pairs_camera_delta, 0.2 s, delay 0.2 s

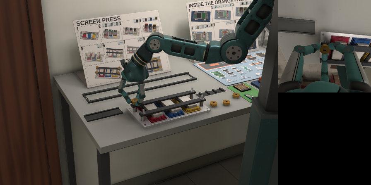R -16 29 1398, -2 89 46, 100 1 2, 23, tips 0 -20 152, 17 10 151, -17 10 151. Base. Camera 1596, 1 -89 -46

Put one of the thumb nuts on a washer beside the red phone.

position x=+1 y=+2 z=+1 rotation rx=+0.4 ry=-3.7 rz=-4.4 grip=+1 thumb thumb_x=+0 thumb_y=-1 thumb_z=+0 index index_x=+1 index_y=+0 index_z=+0 middle middle_x=-1 middle_y=+0 middle_z=+0 | base forward=+0 left=+0 turn_left=+0.0
